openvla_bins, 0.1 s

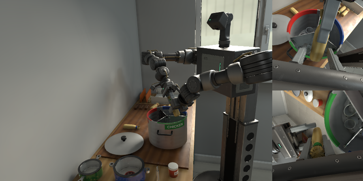R 213 77 1082, 25 87 -44, -13 47 87, 27. L 223 108 1055, -13 48 87, 96 -16 23, 54. Base. Camera 709, -9 -95 -31

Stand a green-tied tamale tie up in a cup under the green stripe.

130 126 129 138 122 133 56 131 124 117 123 129 127 124 128 128 128
